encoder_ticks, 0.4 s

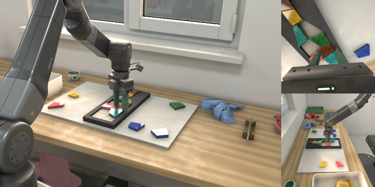R joints -9 50 73 0 57 32, 639 24 50, 0 0 -100, -39 -92 0, 48. Torso joints 378. Base. Camera -330 -565 605, 81 42 -41, 47 -88 3
1947,2620,2875,2048,2695,2409,48,378,0,0,2048

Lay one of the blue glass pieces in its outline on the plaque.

1958,2597,2886,2048,2707,2383,65,378,0,0,2048
